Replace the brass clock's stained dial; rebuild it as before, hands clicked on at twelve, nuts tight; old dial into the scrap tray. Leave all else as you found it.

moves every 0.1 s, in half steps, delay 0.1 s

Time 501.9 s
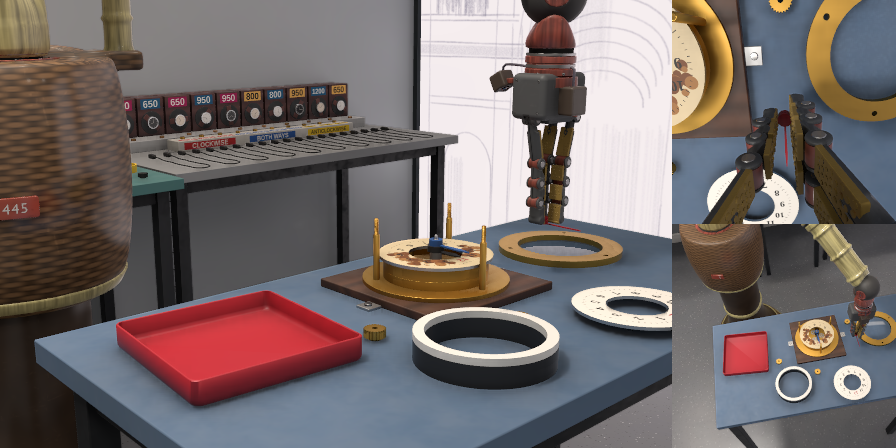C514 R566565522499600500577501564011e477434536

R494564501
R494542501
R496524500
R497512499
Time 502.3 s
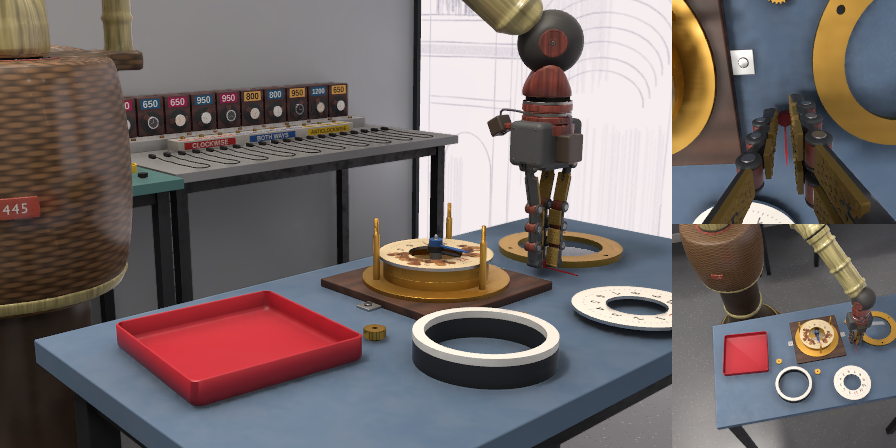C514 R565578523500600500577500564011e480445536

R496506500
R496502500
hold
R496496502
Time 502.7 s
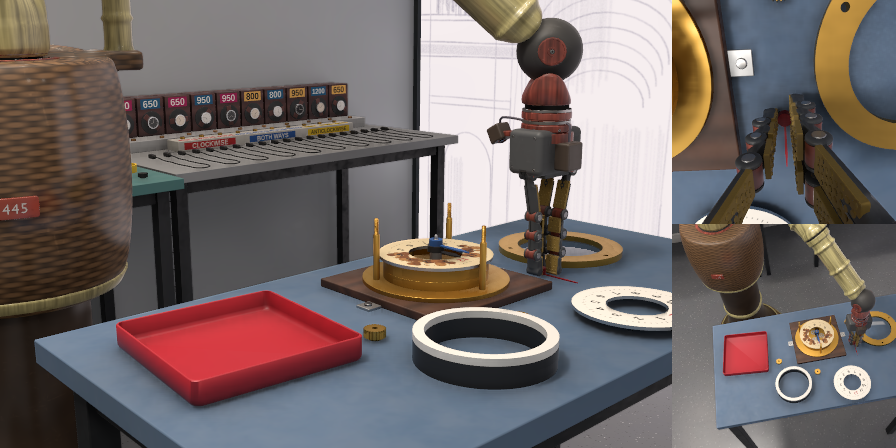C514 R565580522500600500577500564011e480447536

hold
R496496502500500500512
hold
hold
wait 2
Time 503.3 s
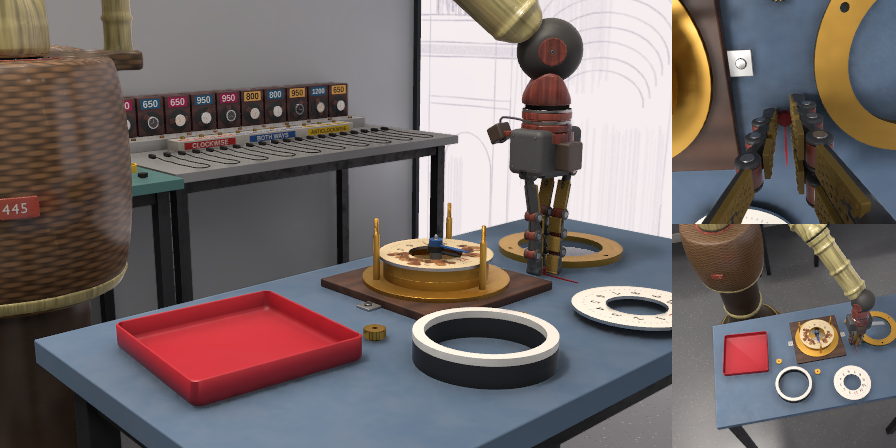C514 R565580522500600500577500564015e480447536

hold
hold
hold
R496484500
R496468500500500500506
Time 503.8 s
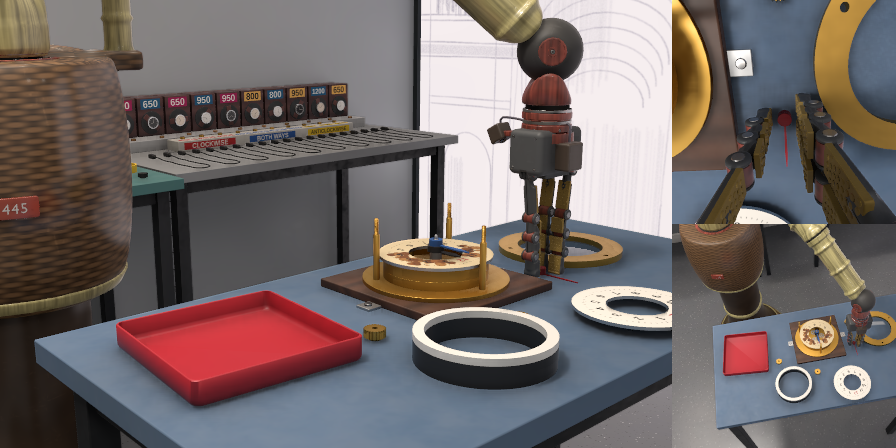C514 R565580522500600500577500564023e480447536

R496446500
R494428501
R490408499
R481400494
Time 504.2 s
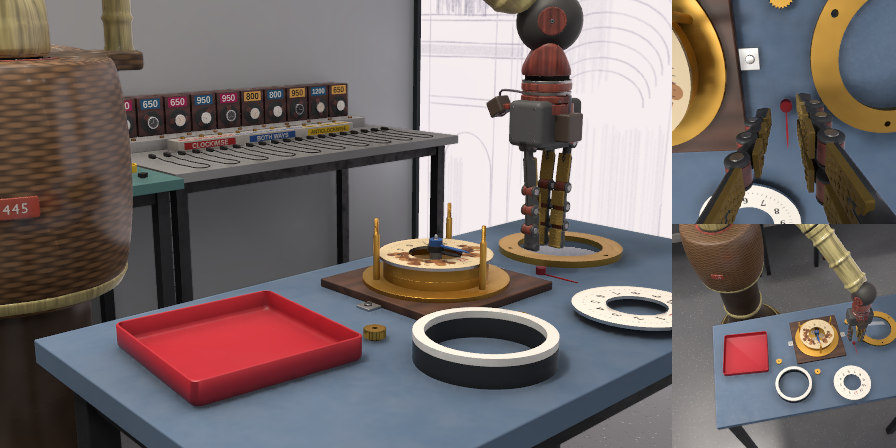C514 R565568522500600500577500564028e478439536

R464404488
R444420480
R423452471
R408480465
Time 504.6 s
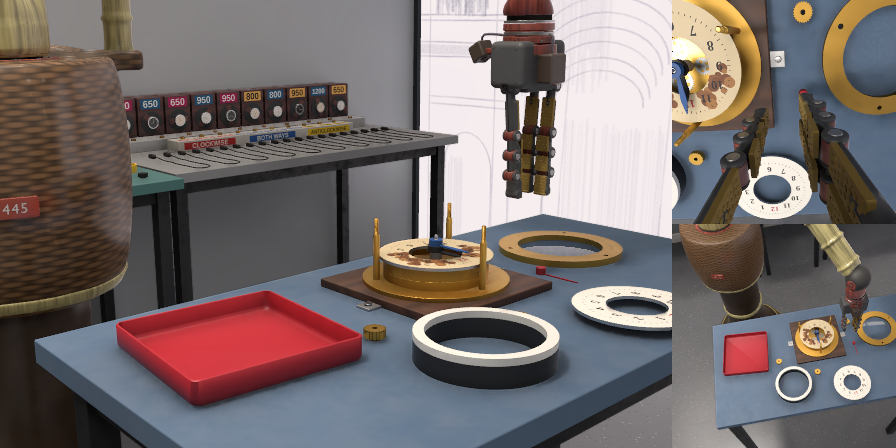C514 R558552520501600500577499564029e472421535

R400496463
R403500464
R409512467
R421526472
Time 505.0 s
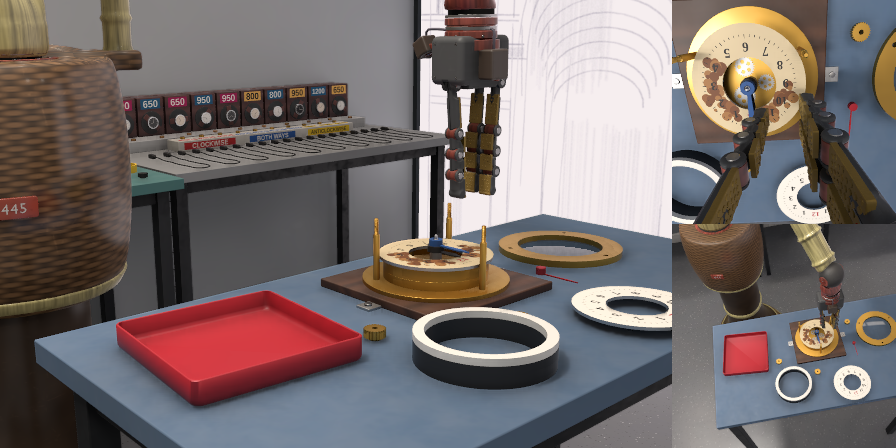C514 R536550511501600500577499564029e462408531

R450534484
R478534494
R496520500
hold
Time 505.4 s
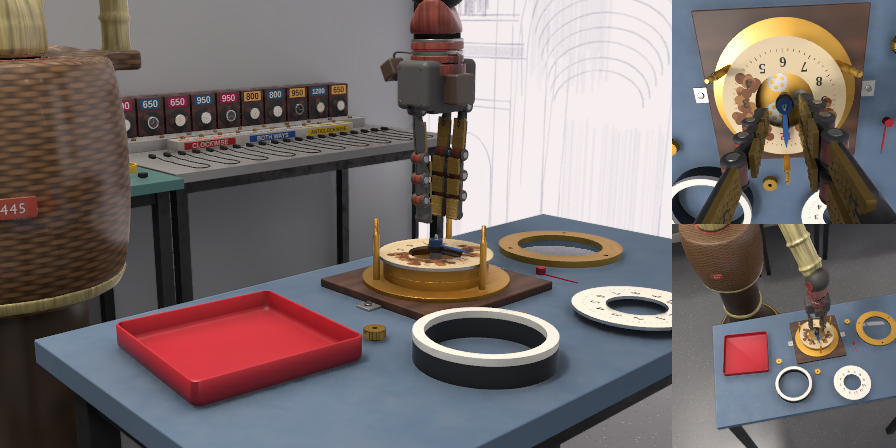C514 R528558508500600500577500564029e460408527

hold
hold
hold
hold
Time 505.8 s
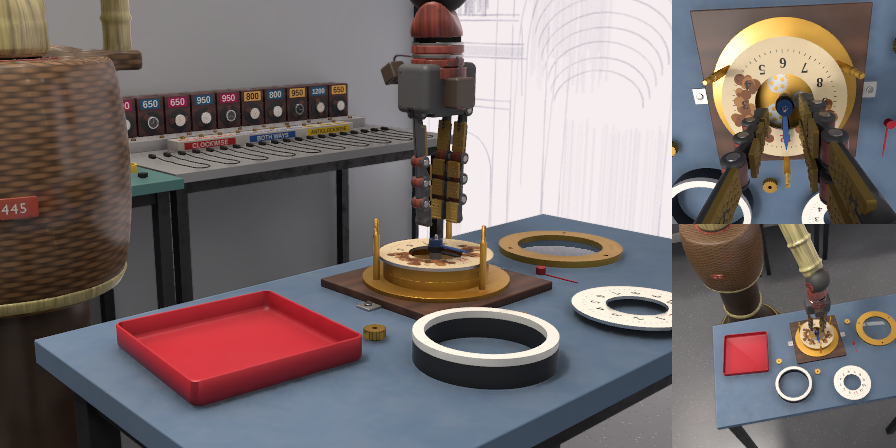C514 R528558508500600500577500564029e460409527

R498506501
R498516501
R496526502
R497526499499500498471
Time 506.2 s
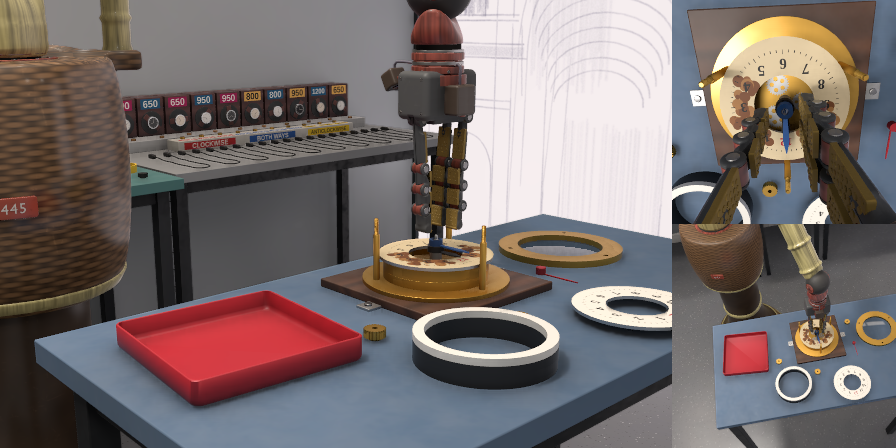C514 R528561508500600500577500564029e461410527

R496520500
R496510502
R498500501
hold
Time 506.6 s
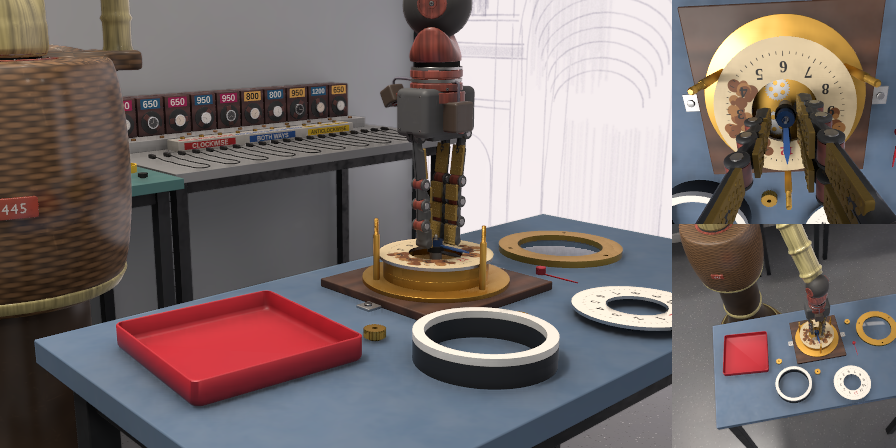C514 R528565508500600500577500564021e463413527

hold
hold
hold
hold
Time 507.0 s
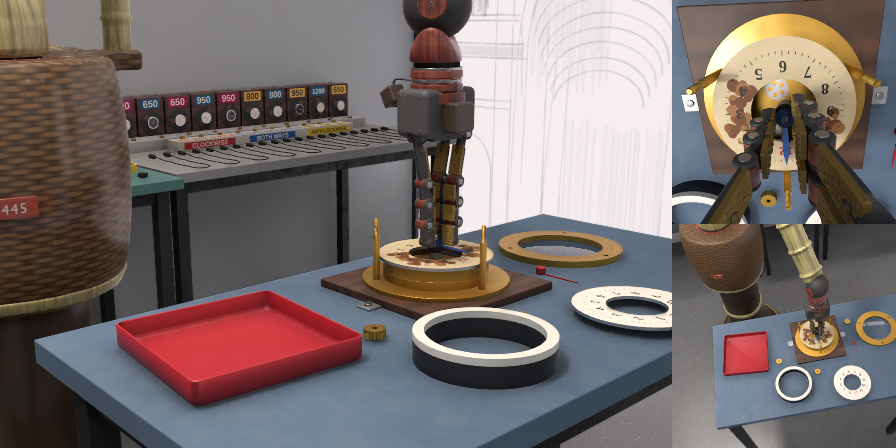C514 R528565508500600500576500564015e463413527

R498488501
R498480501
R498468501
R496462500
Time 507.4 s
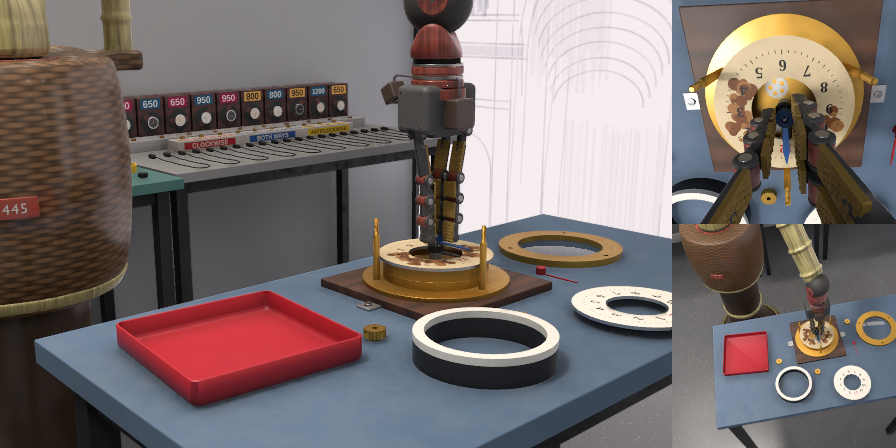C514 R528563508500600500577500564015e462413527

R493448495
R490434482
R481442451
R467466418501500502500
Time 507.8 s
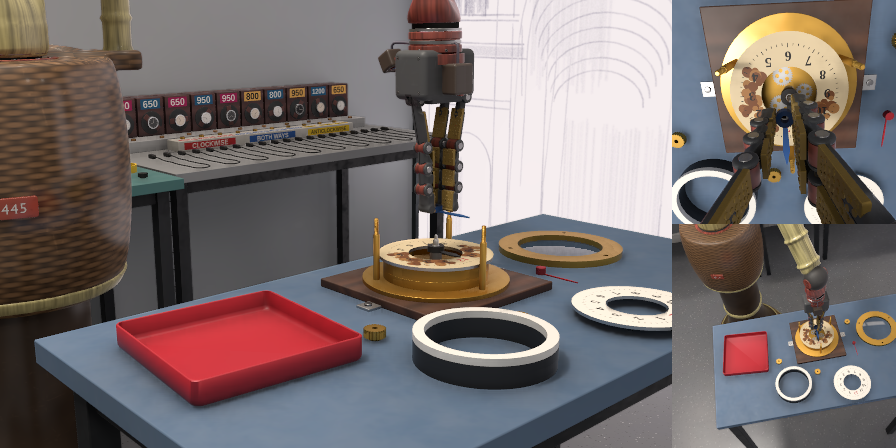C514 R527552505501600500577499564015e458405527

R461486398
R463494393
R460498397
R461500398
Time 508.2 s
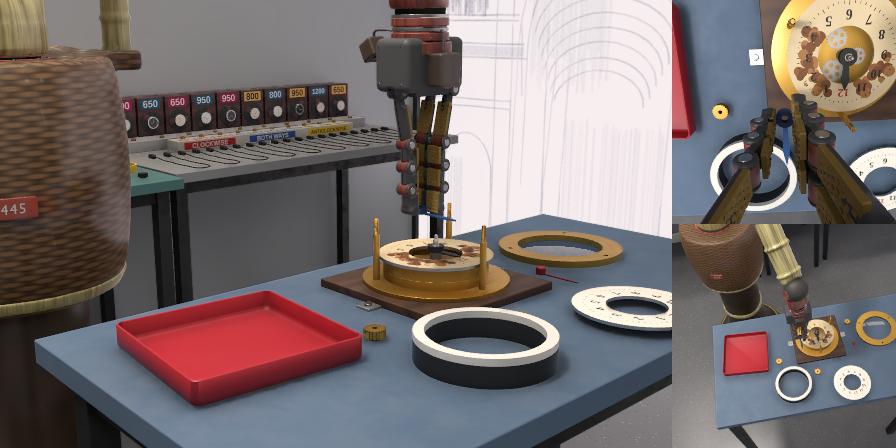C514 R520550483500600501577499564015e453404516

R462510400
R463522402
R463534402
R464538404
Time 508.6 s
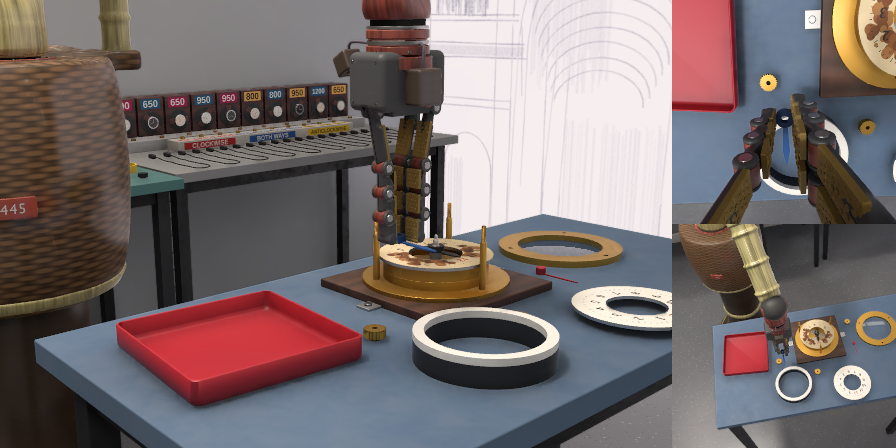C514 R512554462500600501577499564015e450407504

R462540405
R463540406
R466546412
R470556423
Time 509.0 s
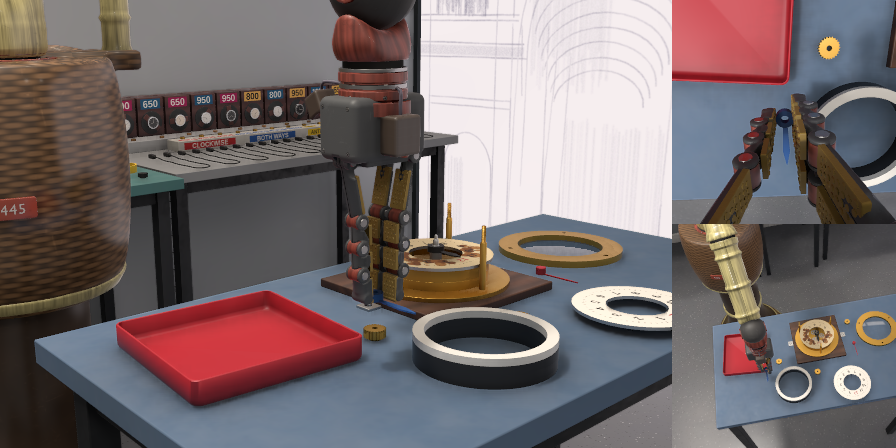C514 R505563441500600501577499564015e447417491

R481562451
R491562480
R497544499
R497524504
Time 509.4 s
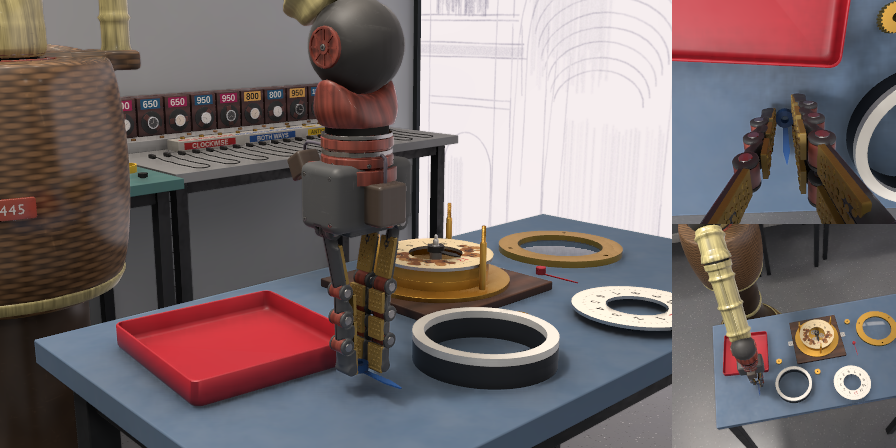C514 R501577432500600501577500564015e447429483

R499510503
R496508502
hold
hold
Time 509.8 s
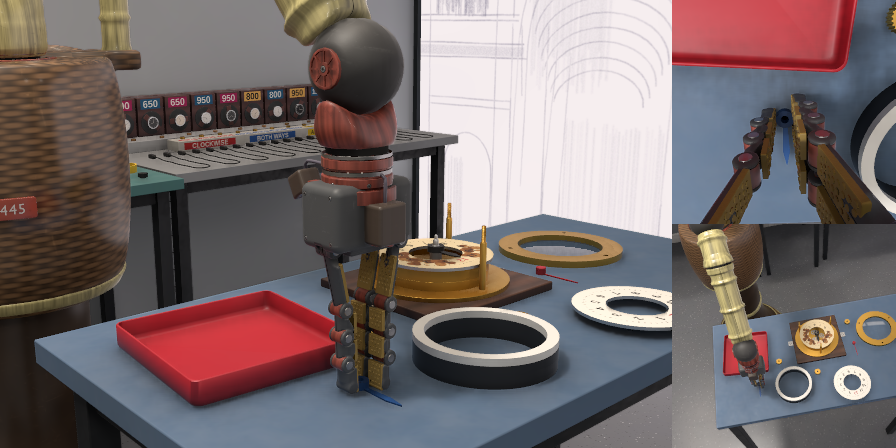C514 R501580432500600500577500564015e448433482

hold
R496498502500500500512
hold
hold
hold
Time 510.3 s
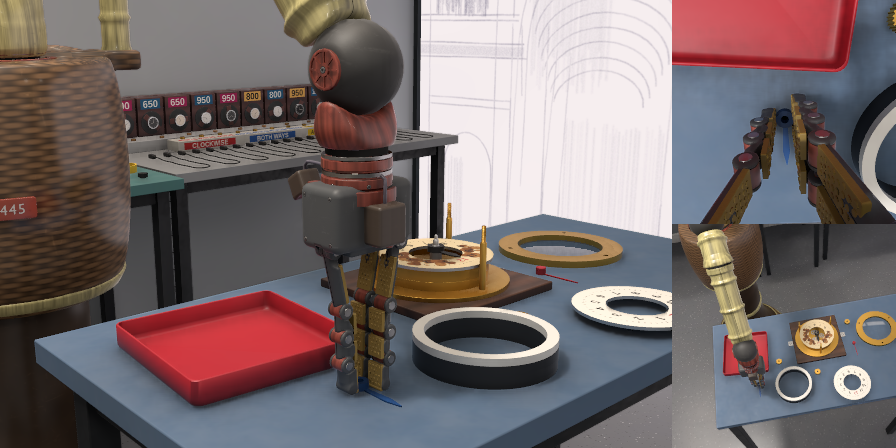C514 R501580432500600500577500564016e448433482

hold
hold
hold
hold
R499488503
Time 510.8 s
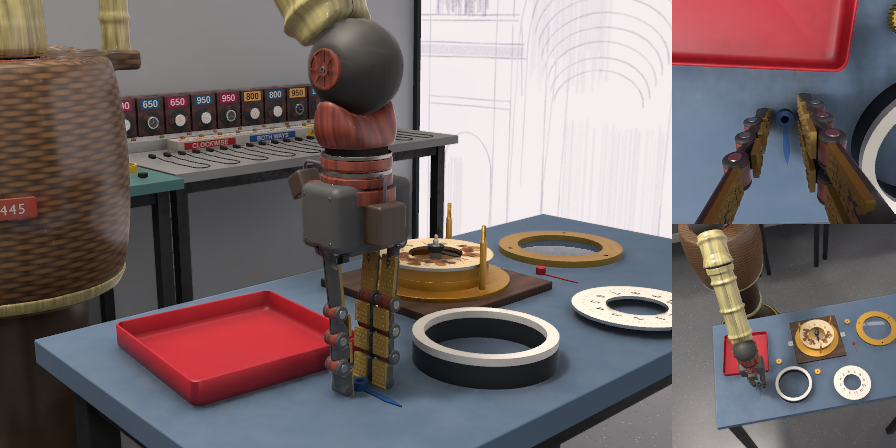C514 R501580432500600500577500564027e448433482

R497474504500500500507
R499446507
R501426515
R514422543
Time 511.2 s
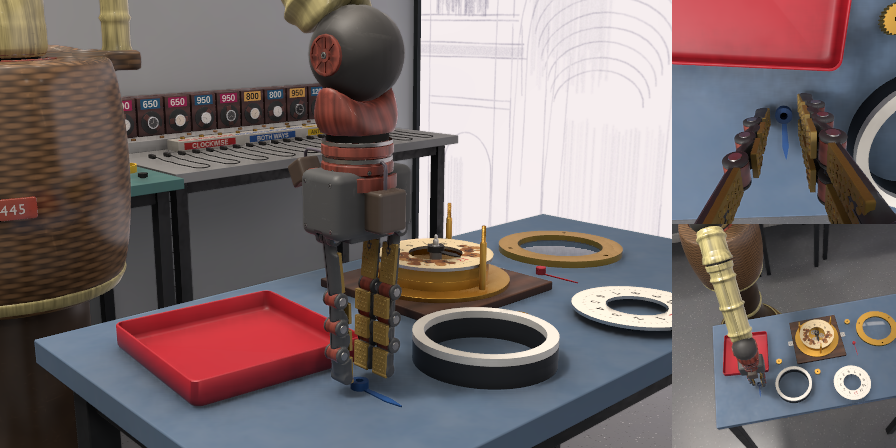C514 R501575433500600500577500564027e447429483

R522434574
R530446593500500500500
R533452598
R532458601
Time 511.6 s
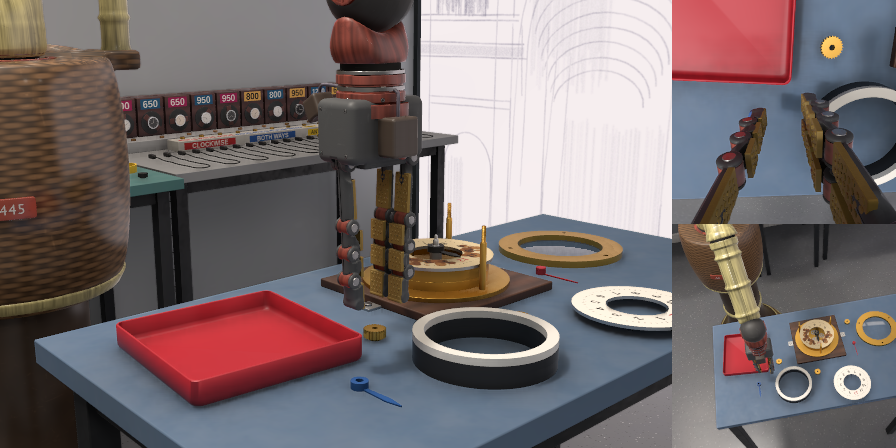C514 R505562444500600500577500564034e448416493

R531458599
R533458598
R534462600
R533474603
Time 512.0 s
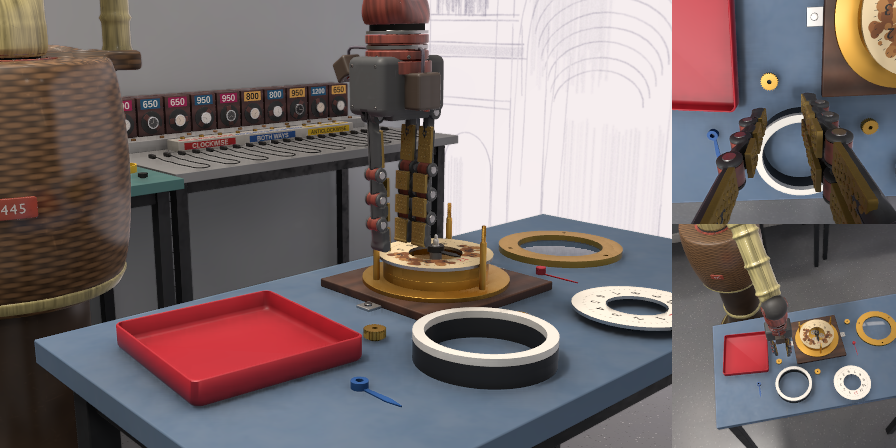C514 R514553467500600499577500564034e450407506

R532486605
R533494607
R535498606
R532508601
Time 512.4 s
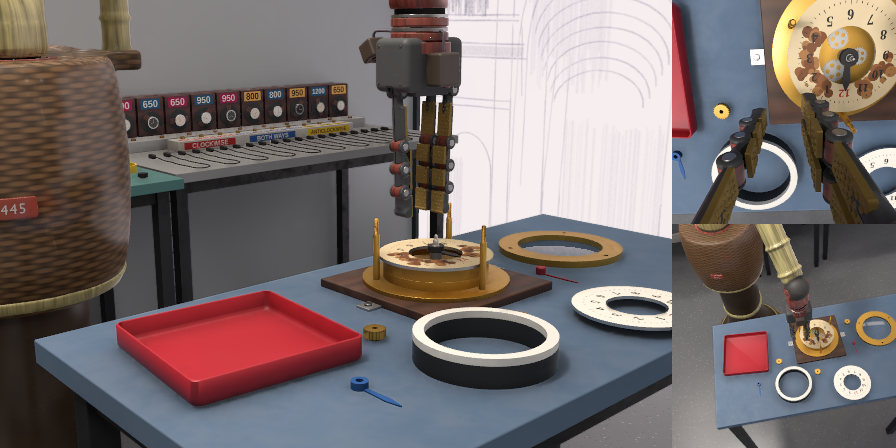C514 R521550489500600499577500564034e454403519

R527522588
R516534555
R506536524
R498524505
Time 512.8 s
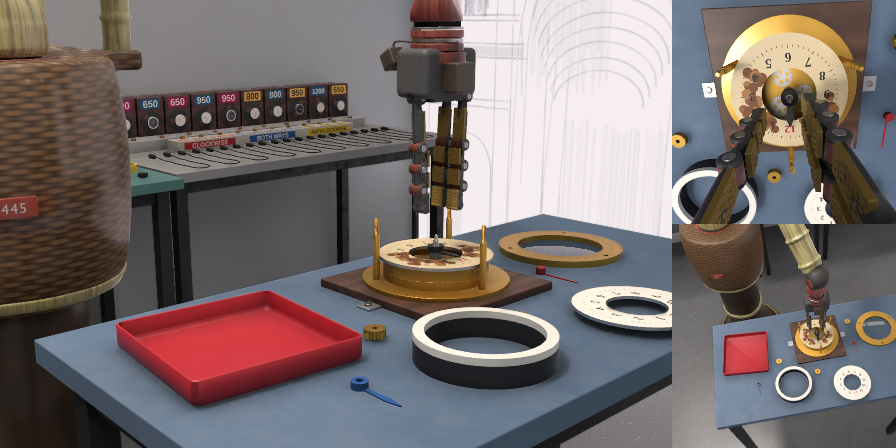C514 R528554507500600499577501564034e459407528

hold
hold
hold
R498508501
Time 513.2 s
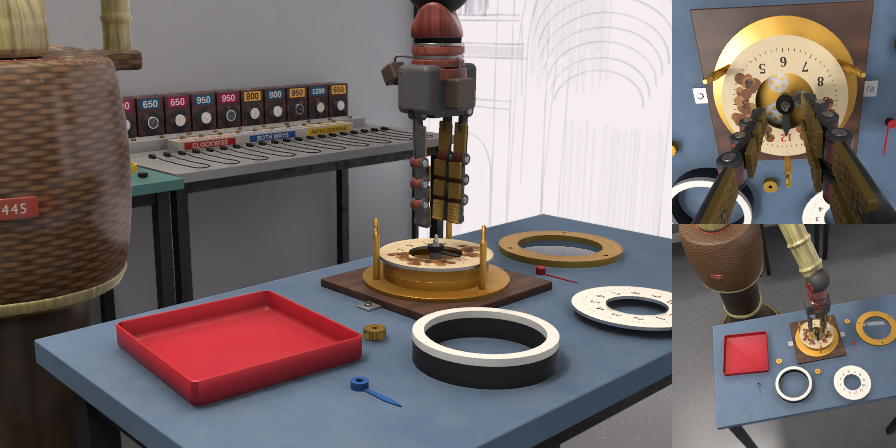C514 R528558508500600500577500564034e460409528

R500522500
R497534499
R499534498500500500467
R497524499
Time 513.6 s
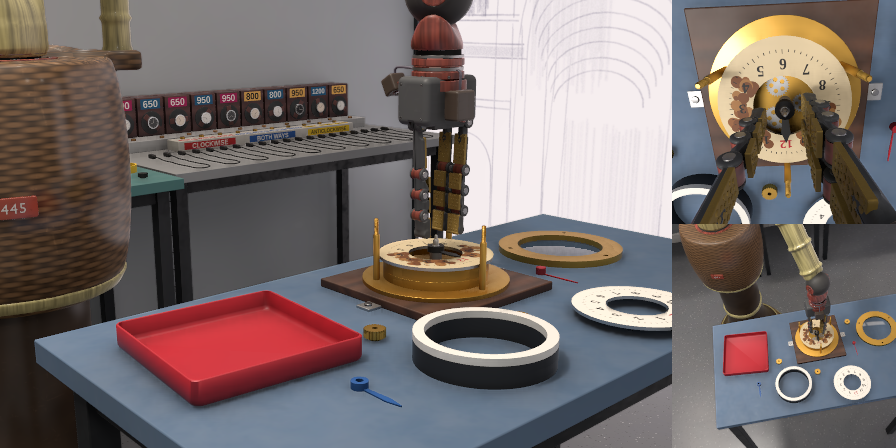C514 R528563508500600500577500564034e462412527

R496512502
R496502502
hold
hold
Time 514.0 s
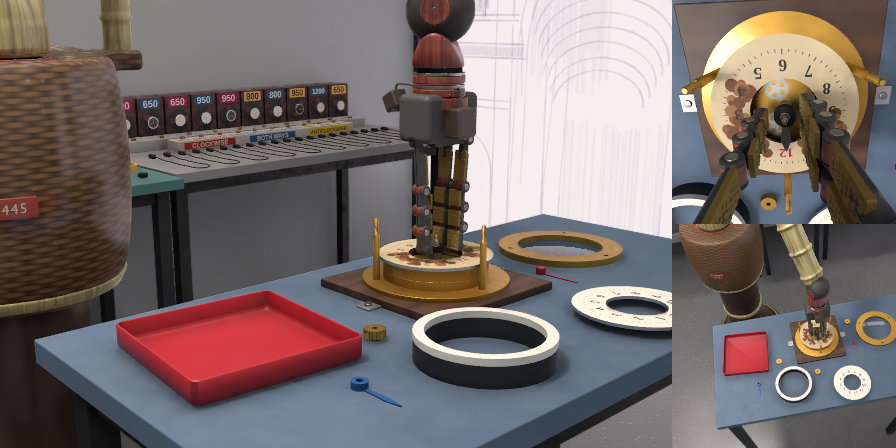C514 R528567508500600500577500564027e463415526

hold
hold
hold
R498490501
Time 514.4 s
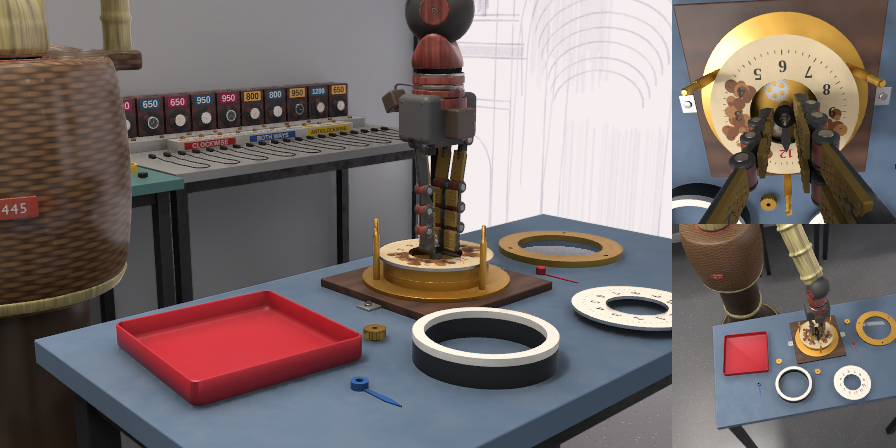C514 R528567508500600500577500564019e463415526

R498484501
R498474501
R497466499
R497456499
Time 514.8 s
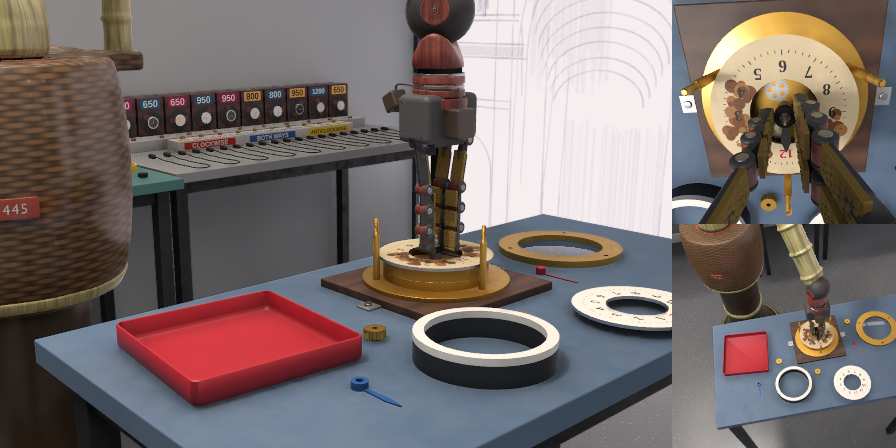C514 R528567508500600500577500564018e463415527

R494464501
R492452502
R486436499
R451442493500500500500
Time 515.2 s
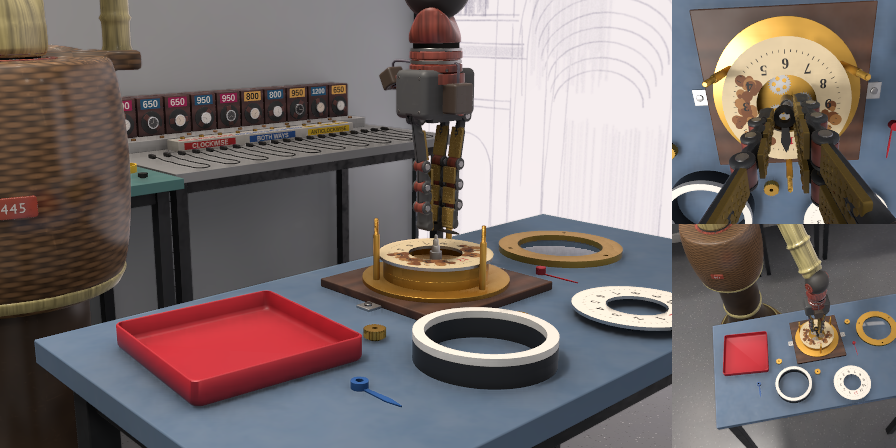C514 R527560508500600500577500564018e460409527

R412462489
R392482486
R389492485
R391500484
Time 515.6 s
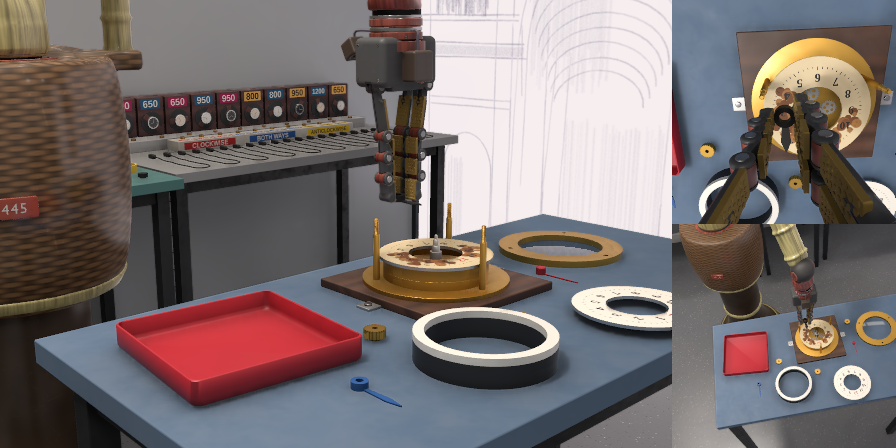C514 R513549505501600500577499564018e449397526

R396506484
R407532487
R423560492
R446584493
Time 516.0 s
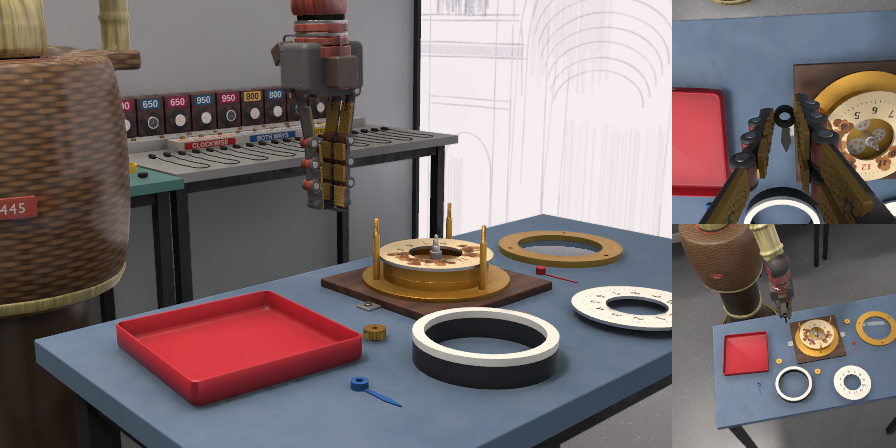C514 R491552502501600500577499564018e441392523

R466592496
R478586498
R491568500
R494542501
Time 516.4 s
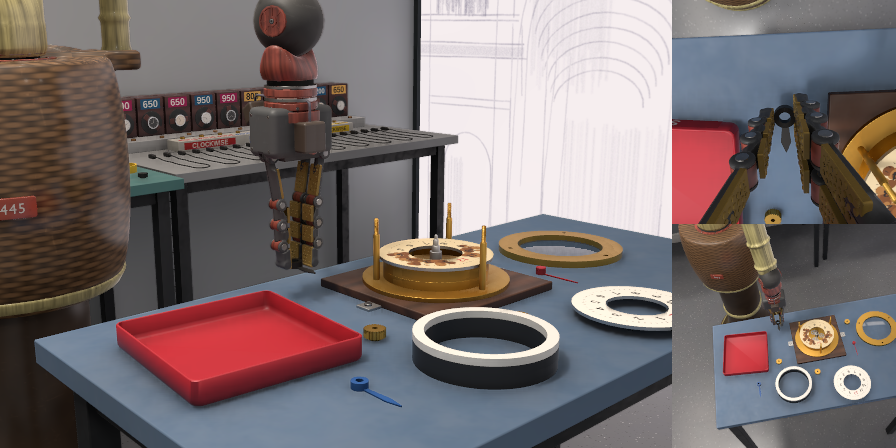C514 R483572501499600500577500564018e447404518

R496522502
R496510502
R496506502
R498502501
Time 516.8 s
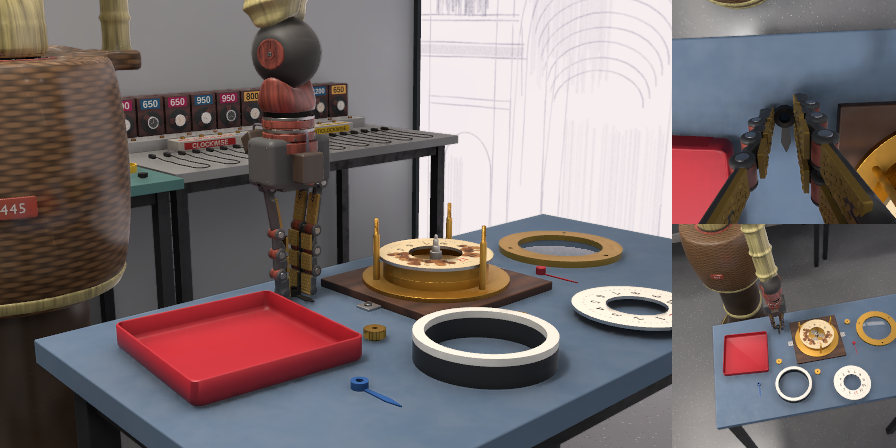C514 R483578501500600500577500564018e450410516

hold
hold
R498498501500500500512
hold
hold
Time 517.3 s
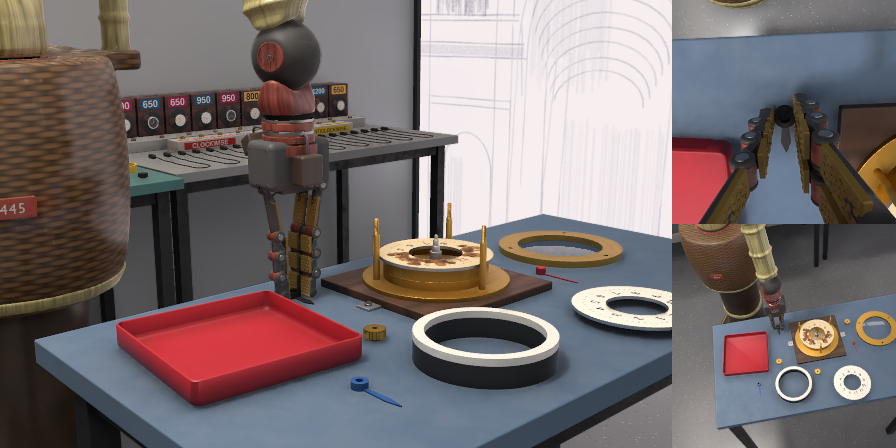C514 R482579501500600500577500564018e450411516

hold
hold
hold
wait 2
R498486501
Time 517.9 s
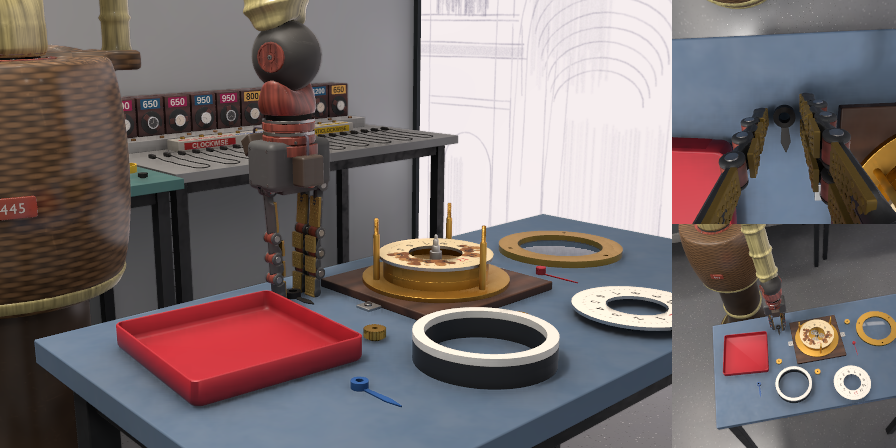C514 R483579501500600500577500564031e450411516

R498474501500500500522
R500450500
R502432504
R517414507
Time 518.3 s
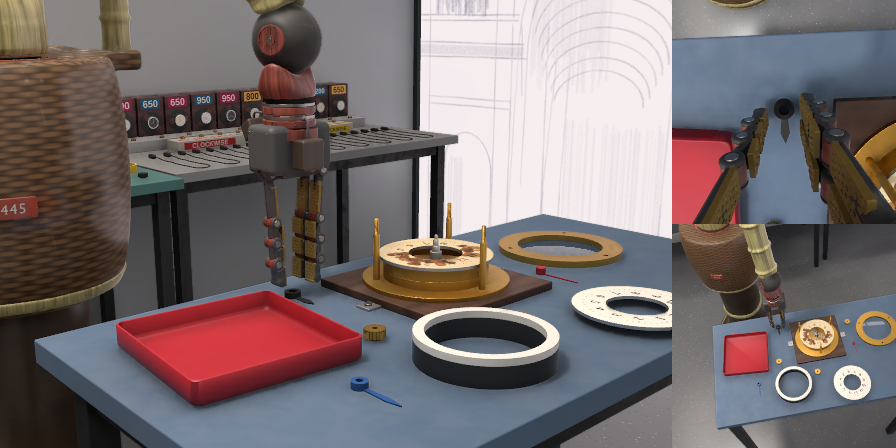C514 R483573501500600500577500564032e448407517

R531406511500500500500
R549410515
R561422520
R577450524
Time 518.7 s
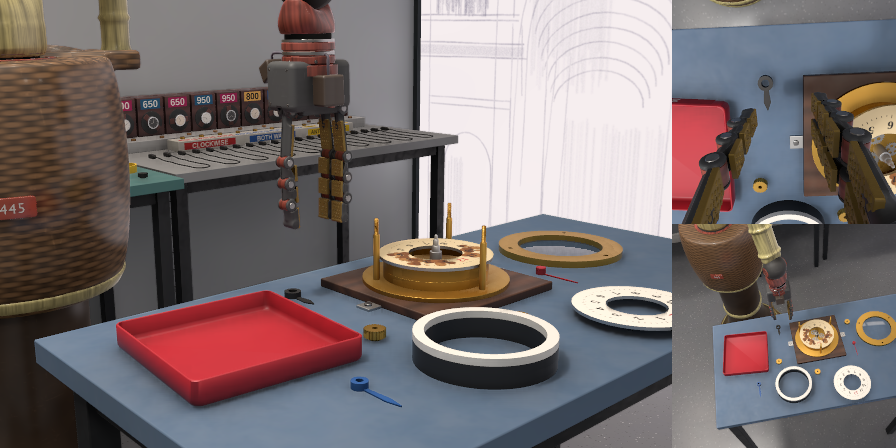C514 R491554503500600500577500564053e442394523

R591474526
R597492527
R599494528
R597496532
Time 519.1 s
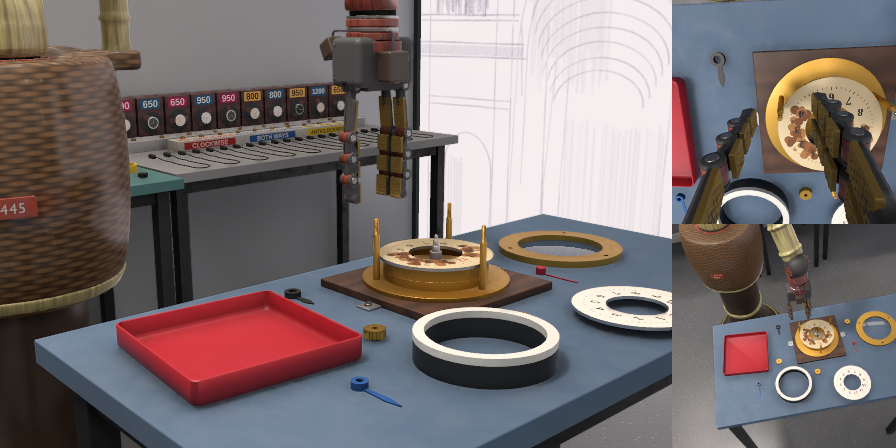C514 R511550508499600500577501564053e448396528

R594496531
R591498530
R587502526
R560516518
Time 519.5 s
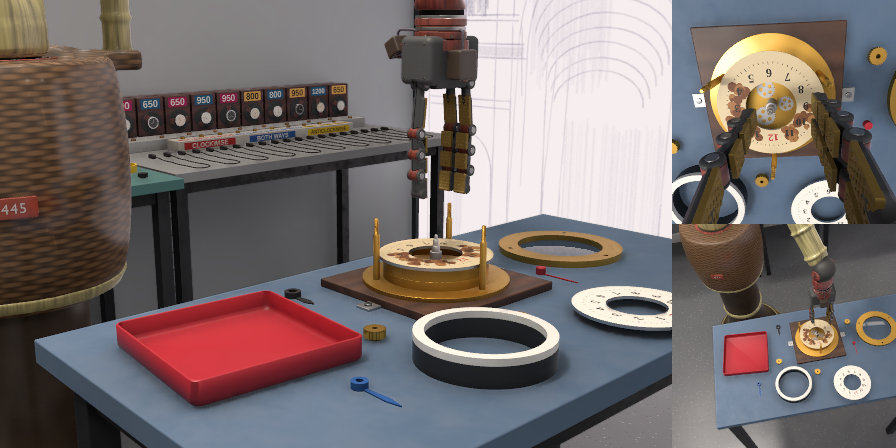C514 R532550515499600500577501564053e458404532

R530524509
R506516503
hold
hold
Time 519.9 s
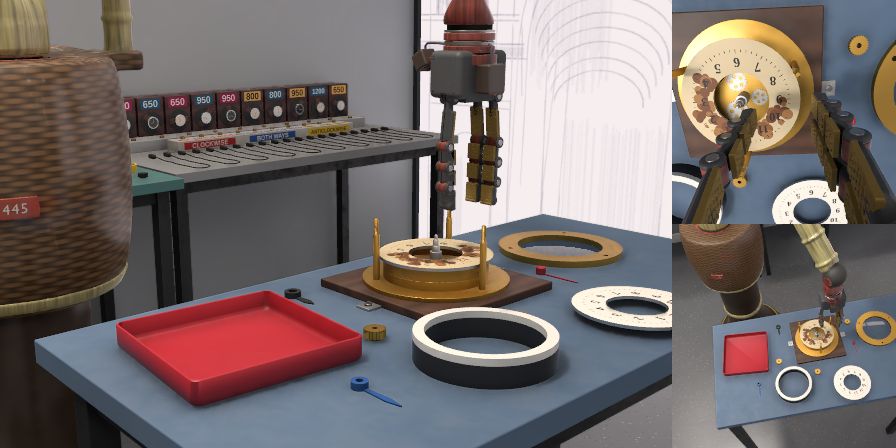C514 R538554516499600500577501564053e464411533

hold
R498508501
R498518501
R498528501
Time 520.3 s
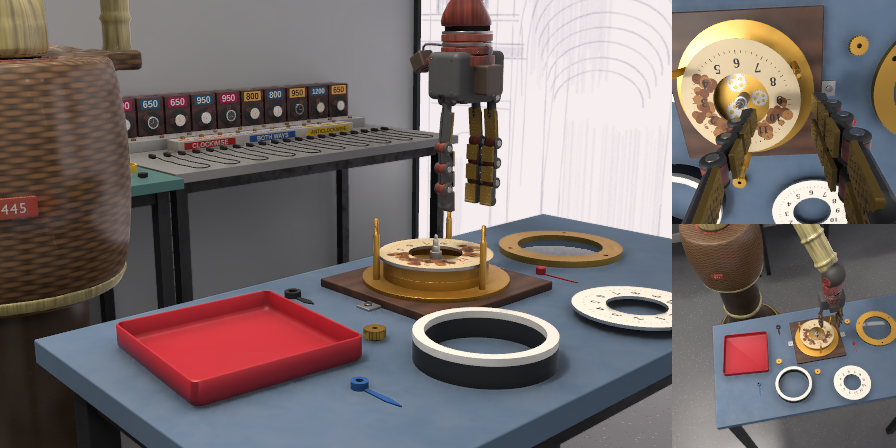C514 R538556516500600500577500564053e464411533

R498528501
R496532502
R496532502
R496532500
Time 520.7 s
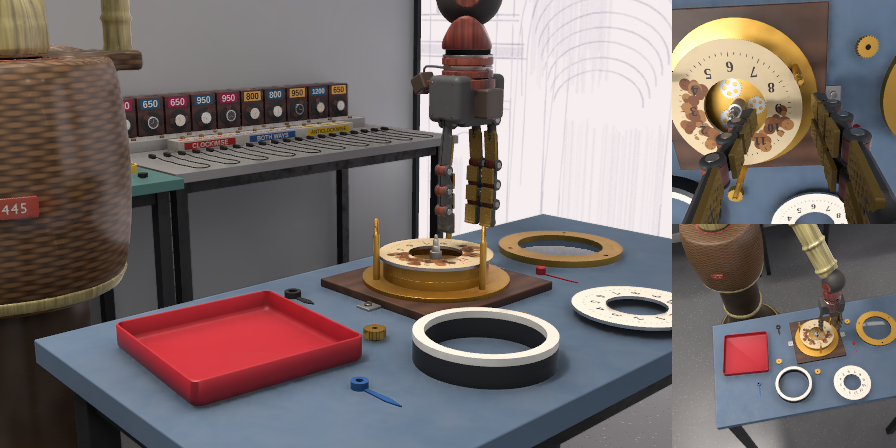C514 R538563516500600500577500564053e466416532

R496532500499500498477
R498522501
R496512502
hold
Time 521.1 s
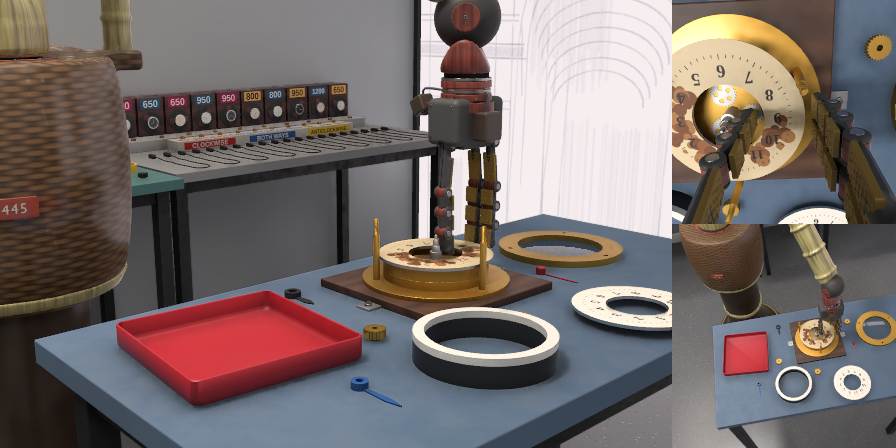C514 R538569516500600500577500564053e468421532

hold
hold
hold
hold
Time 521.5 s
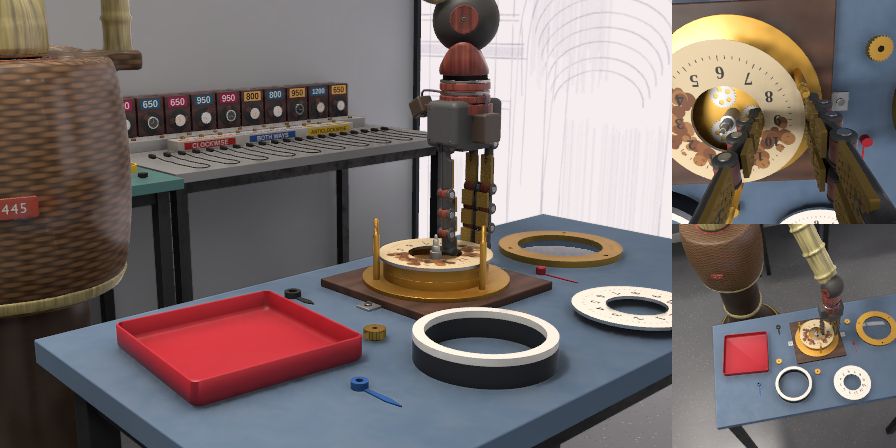C514 R538570516501600500577500564038e468421532

hold
R498486501
R498474501
R498460501
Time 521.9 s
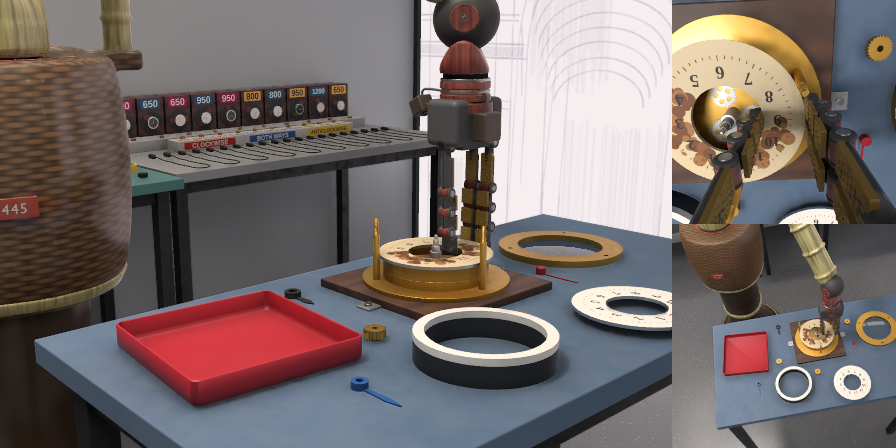C514 R538568516501600500577500564038e468421532

R496454500
R496452500
R496452502501500502500
R498452501
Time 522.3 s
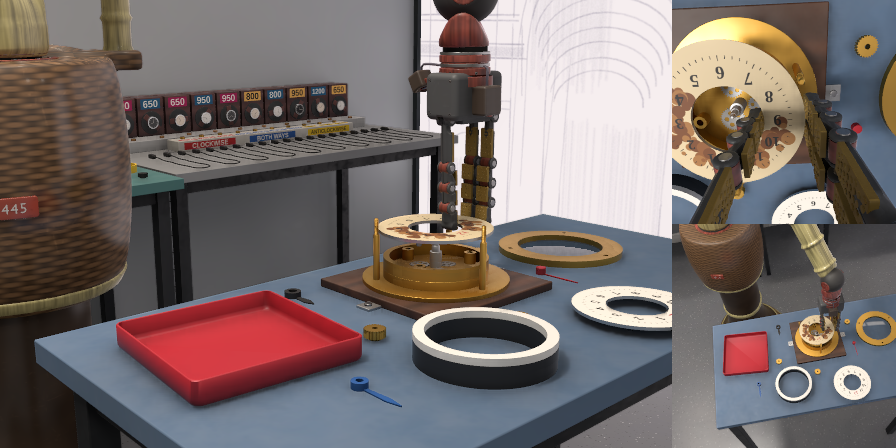C514 R538561516501600500577500564038e465415532

R495454498
R479454486500492500500
R461456474500484500500
R437472455500478500500
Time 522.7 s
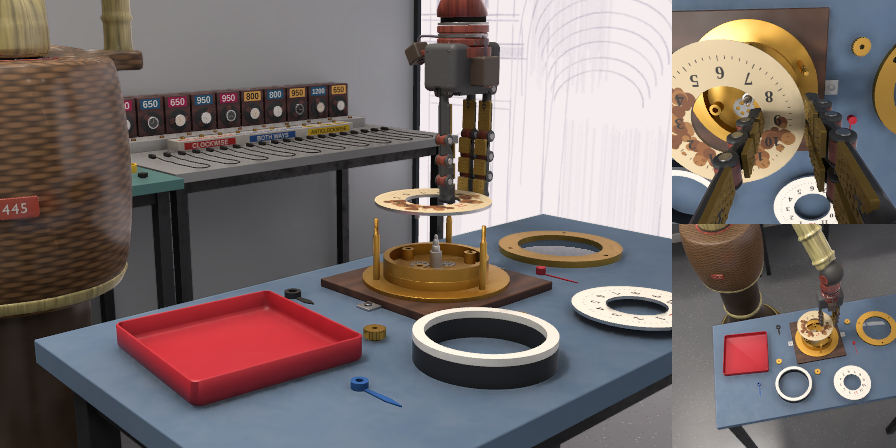C514 R537552515500600500575500566038e462408532

R419488444498478501500
R412498438498478501500
R416496437498478501500
R414496437499478503500
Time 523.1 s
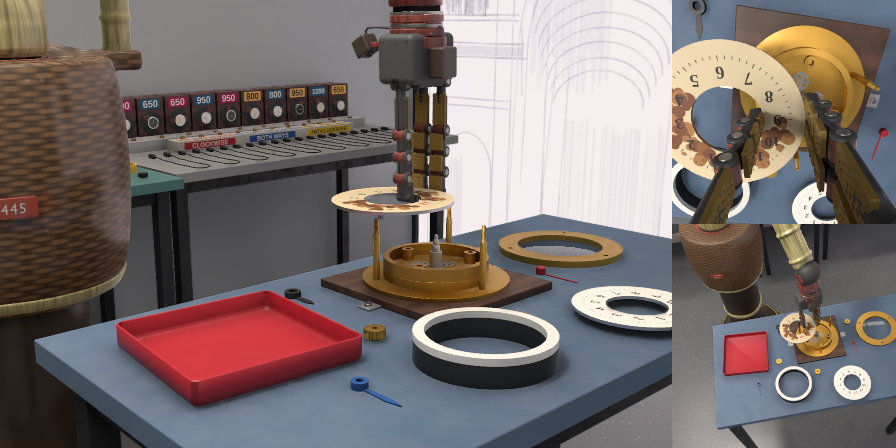C514 R522549504501600500564499577038e453400526

R414496437499478503500
R414502437498476501500
R414508437498476501500
R418522440498478501500
